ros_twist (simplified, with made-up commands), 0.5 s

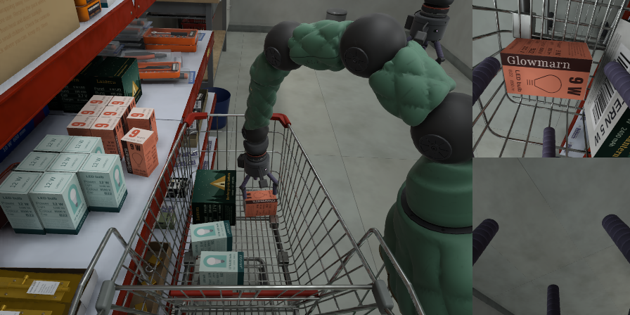R 492 55 1091, 0 0 -100, 0 100 0, 102. L 408 471 673, 1 -10 -100, -64 76 -8, 102. Camera -471 515 1474, 80 3 -60, 6 -100 2

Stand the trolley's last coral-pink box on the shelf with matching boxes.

right_twist: {linear: {x: 0.000, y: 0.000, z: 0.000}, angular: {x: 0.00, y: 0.00, z: 0.00}}
right_gripper: {position: 0.102}
left_twist: {linear: {x: 0.001, y: -0.008, z: -0.078}, angular: {x: -0.02, y: -0.02, z: 0.00}}
left_gripper: {position: 0.102}
